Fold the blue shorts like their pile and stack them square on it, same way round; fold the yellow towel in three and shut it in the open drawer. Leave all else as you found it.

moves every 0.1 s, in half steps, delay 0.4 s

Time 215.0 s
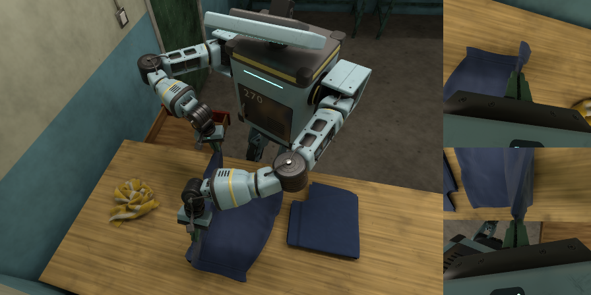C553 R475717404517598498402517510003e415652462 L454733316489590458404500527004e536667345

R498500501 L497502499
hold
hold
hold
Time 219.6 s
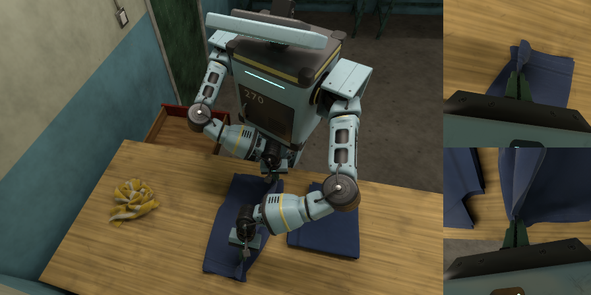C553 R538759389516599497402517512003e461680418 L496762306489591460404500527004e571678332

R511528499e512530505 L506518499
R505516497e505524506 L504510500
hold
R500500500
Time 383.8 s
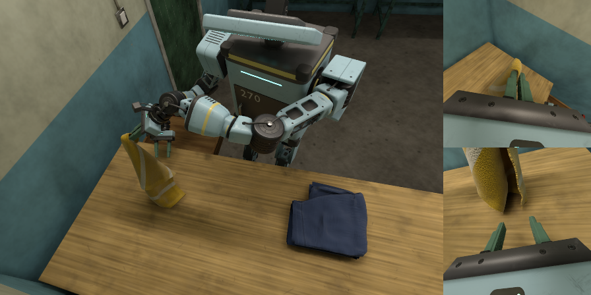C553 R402754425495553415400500506050e458731527 L403669388418556485482500598005e519652371

hold
hold
hold
hold
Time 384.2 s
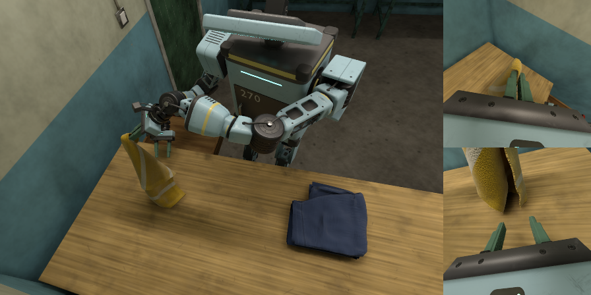C553 R402754425495553415400500506050e458731527 L403669388418556485482500598005e519652371

R499504485502508499497
R498508470504516500494
R498508465506518499500
R498508465505518497500
R497510468504518498500
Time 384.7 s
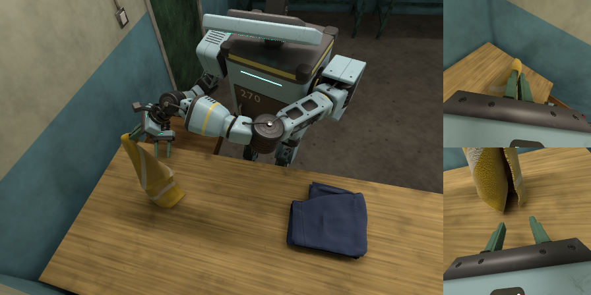C553 R402754424494553415400500507049e458731527 L403669388418556485482500598005e519652371

R499510467504518500495
R499508467506518499500
R499508467506518499497
R497510468504518500500
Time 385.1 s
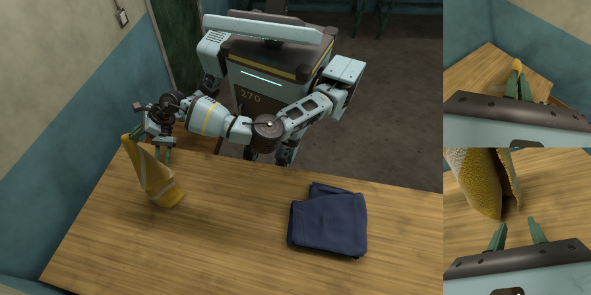C553 R402756417484556419402501520044e460734520 L403669388418556485482500598005e519652371

R498510470504518498500
R499504480
R499500494502504499500
hold
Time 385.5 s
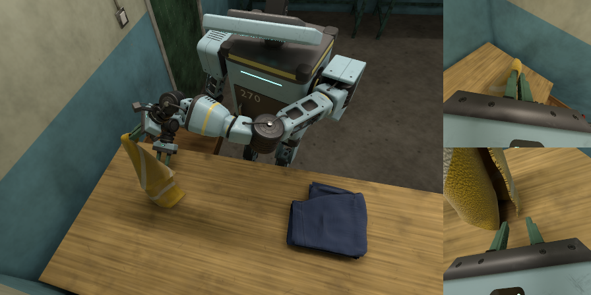C553 R401758408472559425406500535036e465739508 L403669388418556485482500598005e519652371

hold
hold
hold
hold
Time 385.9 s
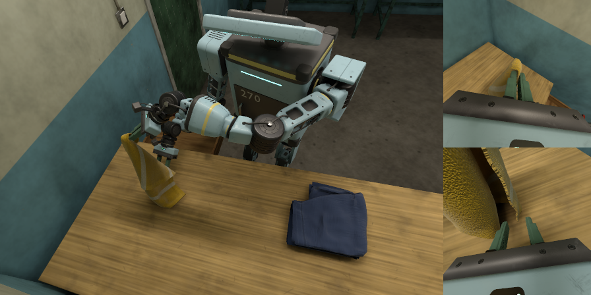C553 R401759406468561427408500540036e467740503 L403669388418556485482500598005e519652371

hold
hold
hold
hold
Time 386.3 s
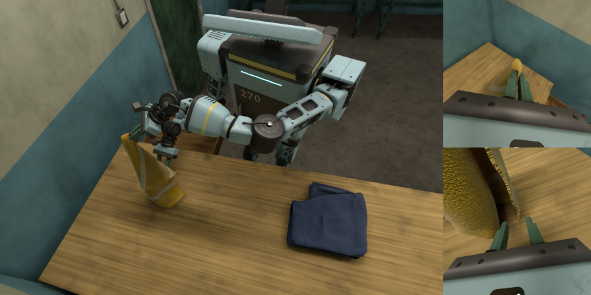C553 R401759406468561427408500540036e467740503 L403669388418556485482500598005e519652371

hold
R495508487500502500500
R489514474498504501497e506504468
R487516471498506501500
R487514471500506500500
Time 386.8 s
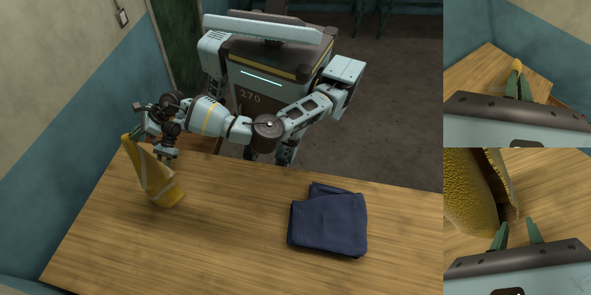C553 R401759406468561427408500540036e467740503 L403669388418556485482500598005e519652371

R489512474500504500500
R490510480500504500500
R489510483
R488508481500502500497
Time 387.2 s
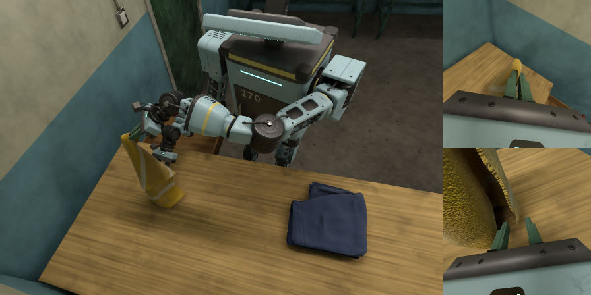C553 R399762401466560428410500543033e468741498 L403669388418556485482500598005e519652371

R490508480
R491508482
R495504489
R498500496
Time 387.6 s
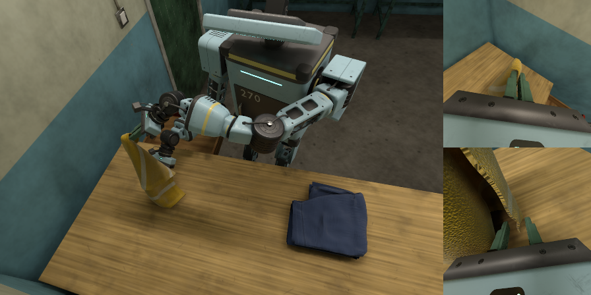C553 R396764396464560428411500545033e467741493 L403669388418556485482500598005e519652371

hold
hold
hold
hold
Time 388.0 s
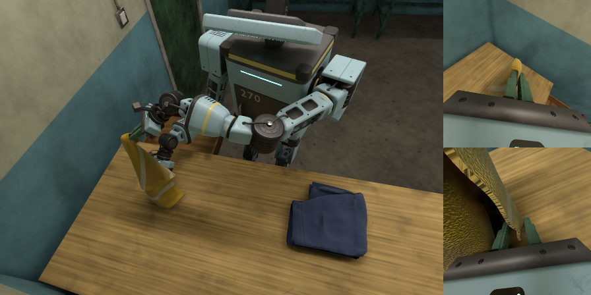C553 R394765393464560429411500545030e465740489 L403669388418556485482500598005e519652371

hold
hold
hold
hold
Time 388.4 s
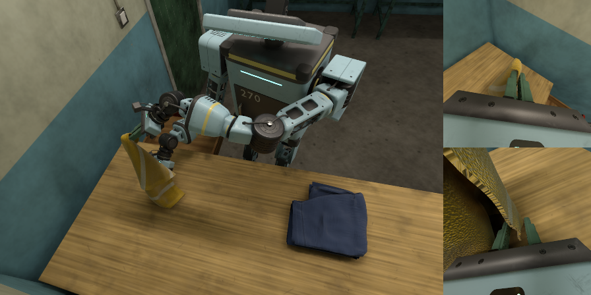C553 R395765393464560429411500545030e465740489 L403669388418556485482500598005e519652371

hold
hold
hold
hold
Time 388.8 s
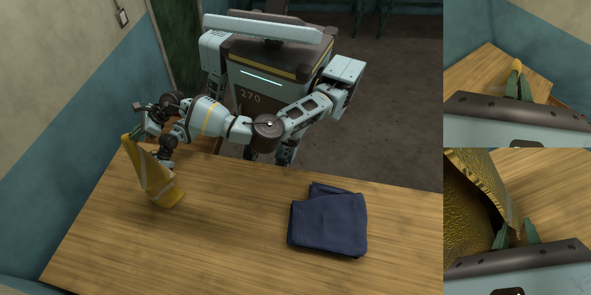C553 R395765393464560429411500545030e465740489 L403669388418556485482500598005e519652371

hold
hold
R500500500500500500470
hold
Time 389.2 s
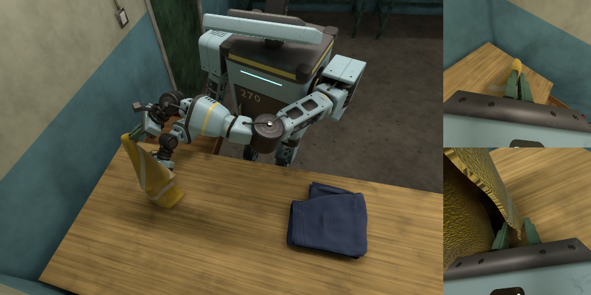C553 R395765393464560429411500545030e465740489 L403669388418556485482500598005e519652371

hold
hold
hold
hold
hold
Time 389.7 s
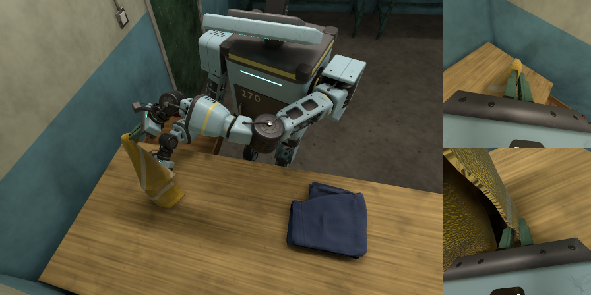C553 R395765393464560429411500545005e465740489 L403669388418556485482500598005e519652371

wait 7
R504490498504492500500 L520498494504490494500
R507480496509484500500 L539498489507480487500e509478491
R507476496511482499500 L546496485509476486500
R507478496510482497500 L546498485510476484500
R508478494510480497500 L545498488510476484500
R509476495510480497500 L545498486510476484500
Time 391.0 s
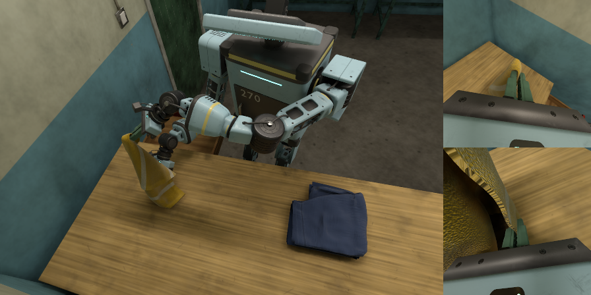C553 R395765393466561429410500543003e464740490 L405669388420557483479499598005e520652370

R507476496509480500500 L545498486510476484500
R507478496509480500500 L545498488511476486500
R507476496510480497500 L548498489509476486500
R507476496510482497500 L547496487508478485500
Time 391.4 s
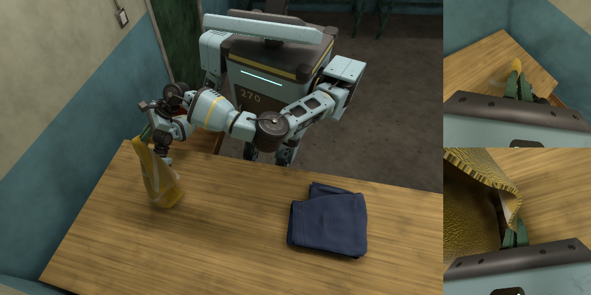C553 R397759392476567429405498530003e456738490 L415668385431567474461496592005e522647368

R509478495511482499500 L545496488510478484500e504480500
R509478495510480497500 L545498488510476484500e504480500
R505476497510480497500 L545498488508476485500
R508478498510480497500 L546498490508476485500
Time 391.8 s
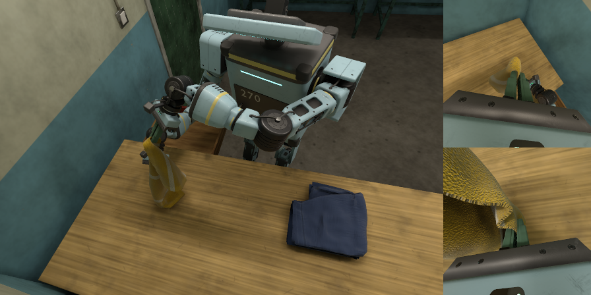C553 R398754391487572432401497516003e448735489 L426668382444577468445495583005e523645367

R508476498509480500500 L547496491510476484500
R507476496509480500500 L546496490511476486500e509480495
R507476496512482501500 L543502487511476490500e517476489
R508474498513482503500 L543506487512474494500e520488483
